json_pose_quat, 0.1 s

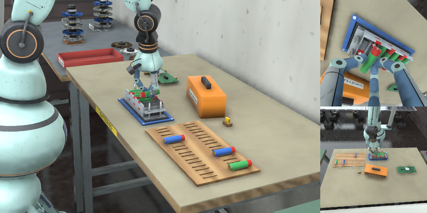R 361 -28 86, 10 15 -98, 0 99 15, 11, tips 0 -24 147, 6 5 146, -6 5 145. Base. Camera -205 -1324 629, 39 83 -39, 91 -42 2
{"arm": {"position": [0.361, -0.028, 0.086], "rotation": [0.048, 0.004, 0.996, 0.076], "gripper": 0.011, "thumb": [0.000, -0.024, 0.147], "index": [0.006, 0.005, 0.146], "middle": [-0.006, 0.005, 0.145]}, "base": [0.000, 0.000, 0.000]}

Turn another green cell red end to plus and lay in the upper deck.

{"arm": {"position": [0.361, -0.027, 0.084], "rotation": [0.048, 0.005, 0.996, 0.077], "gripper": 0.000, "thumb": [0.000, -0.011, 0.142], "index": [-0.005, -0.003, 0.138], "middle": [0.005, -0.003, 0.138]}}
